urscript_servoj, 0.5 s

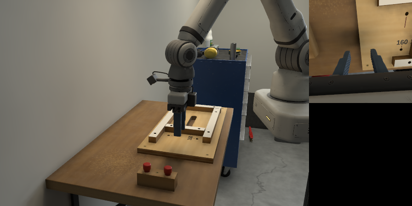R joints -33 34 109 -1 38 49, 485 280 99, 0 -1 -100, -26 -97 1, 42. Torso joints 592. Base. Camera 520 1109 439, 5 -95 -30, -100 -5 0
servoj([-0.5844, 0.5904, 1.8946, -0.0088, 0.6623, 0.8550])
rq_move(158)
set_torso([0.592])
set_base([0.000, 0.000, 0.0000])

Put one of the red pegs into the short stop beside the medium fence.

servoj([-0.7240, 0.7683, 1.5429, -0.0013, 0.8327, 0.9882])
